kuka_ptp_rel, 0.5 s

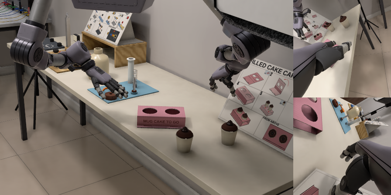R joints -42 45 120 47 -28 -56, 304 -380 141, 37 -21 -90, 50 87 0, 80, tips 15 -1 125, 25 94 126, 5 94 125, -11 40 66, -27 38 59. L joints -32 11 106 -130 80 78, 161 115 93, 0 -5 -100, 10 99 -5, 49, tips 69 -87 86, 31 -146 94, 5 -157 98, -21 -148 93, -45 -124 83. Torso joints 598. Base. Camera -1357 -470 759, 90 23 -38, 26 -97 3

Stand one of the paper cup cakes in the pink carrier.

R: PTP_REL {A1 0.20, A2 0.29, A3 -0.12, A4 0.16, A5 0.06, A6 0.10}
L: PTP_REL {A1 0.29, A2 -0.28, A3 -0.10, A4 -0.20, A5 0.16, A6 -0.01}
SET_base({forward -82.8, left 48.5, turn_left -3.41})
